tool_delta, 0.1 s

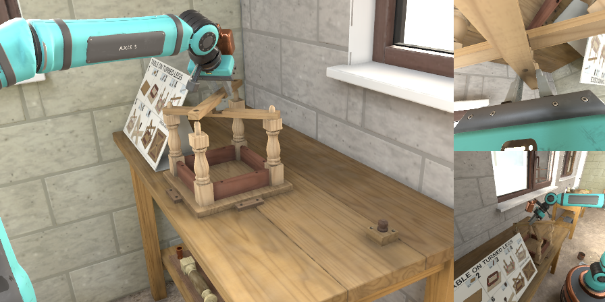R -33 306 1159, 21 77 60, -94 0 34, 27. Base. Camera 570, -3 39 92, 100 7 0

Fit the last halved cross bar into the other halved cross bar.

R505502505501499499489 B500500500
